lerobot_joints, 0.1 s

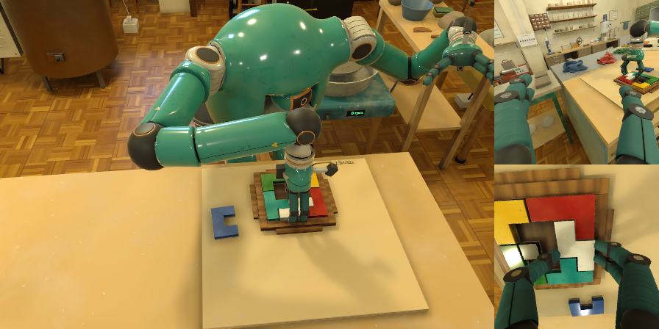R joints 108 65 -60 113 97 -99 90, 472 -145 41, 2 0 -100, 96 -29 2, 49, tips 0 -33 145, 12 33 146, -12 33 147. L joints 14 53 61 137 -71 59 -116, 406 315 228, 75 -66 -7, -65 -72 -23, 126, tips 0 75 145, 12 -74 147, -12 -74 147. Torso joints 360. Base. Camera 950 -445 745, -65 25 -71, 37 93 0
{"right_j1.pos": 107.9, "right_j2.pos": 64.5, "right_j3.pos": -59.5, "right_j4.pos": 112.8, "right_j5.pos": 96.6, "right_j6.pos": -99.0, "right_j7.pos": 90.5, "right_grip.pos": 39, "right_thumb_x.pos": 0.0, "right_thumb_y.pos": -33.3, "right_thumb_z.pos": 145.3, "right_index_x.pos": 11.5, "right_index_y.pos": 33.3, "right_index_z.pos": 146.5, "right_middle_x.pos": -11.5, "right_middle_y.pos": 33.2, "right_middle_z.pos": 146.6, "left_j1.pos": 13.8, "left_j2.pos": 53.3, "left_j3.pos": 61.0, "left_j4.pos": 136.5, "left_j5.pos": -71.4, "left_j6.pos": 59.1, "left_j7.pos": -115.6, "left_grip.pos": 100, "left_thumb_x.pos": 0.0, "left_thumb_y.pos": 75.2, "left_thumb_z.pos": 145.4, "left_index_x.pos": 11.5, "left_index_y.pos": -74.1, "left_index_z.pos": 146.5, "left_middle_x.pos": -11.5, "left_middle_y.pos": -74.1, "left_middle_z.pos": 146.5, "t1.pos": 360.4, "forward.pos": 0.0, "left.pos": 0.0, "turn_left.pos": 0.0}

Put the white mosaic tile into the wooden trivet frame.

{"right_j1.pos": 107.9, "right_j2.pos": 64.5, "right_j3.pos": -59.5, "right_j4.pos": 112.7, "right_j5.pos": 96.6, "right_j6.pos": -99.0, "right_j7.pos": 90.4, "right_grip.pos": 38, "right_thumb_x.pos": 0.0, "right_thumb_y.pos": -34.4, "right_thumb_z.pos": 145.3, "right_index_x.pos": 11.5, "right_index_y.pos": 33.8, "right_index_z.pos": 146.5, "right_middle_x.pos": -11.5, "right_middle_y.pos": 33.7, "right_middle_z.pos": 146.6, "left_j1.pos": 13.8, "left_j2.pos": 53.3, "left_j3.pos": 61.0, "left_j4.pos": 136.5, "left_j5.pos": -71.4, "left_j6.pos": 59.1, "left_j7.pos": -115.6, "left_grip.pos": 100, "left_thumb_x.pos": 0.0, "left_thumb_y.pos": 75.2, "left_thumb_z.pos": 145.4, "left_index_x.pos": 11.5, "left_index_y.pos": -74.1, "left_index_z.pos": 146.5, "left_middle_x.pos": -11.5, "left_middle_y.pos": -74.1, "left_middle_z.pos": 146.5, "t1.pos": 360.4, "forward.pos": -0.1, "left.pos": -0.2, "turn_left.pos": 0.0}
